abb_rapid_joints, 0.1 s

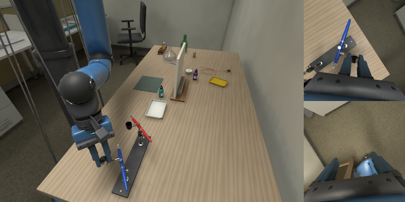R joints 21 22 91 3 -106 -158, 552 -382 981, 12 1 -99, -66 -74 -9, 94. L joints -8 -8 117 -6 -96 -160, 434 189 931, 26 6 -96, 24 -97 0, 21. Torso joints 774. Base. Camera 724 269 1353, -76 18 -62, 24 97 -2
T_ROB_R: MoveAbsJ [20.6,21.6,91.1,2.8,-106.3,-157.6], vmax, fine, tool0;
T_ROB_R: g_MoveTo 94.0;
T_ROB_L: MoveAbsJ [-7.8,-7.7,117.5,-5.6,-95.5,-159.6], vmax, fine, tool0;
T_ROB_L: g_MoveTo 20.8;
Set_torso [774.3];
Set_base [0.0,0.0,0.0];

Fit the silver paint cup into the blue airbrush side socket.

T_ROB_L: MoveAbsJ [-7.1,-7.8,117.5,-5.7,-95.5,-160.7], vmax, fine, tool0;
T_ROB_L: g_MoveTo 0.0;
Set_base [0.0,0.1,0.0];
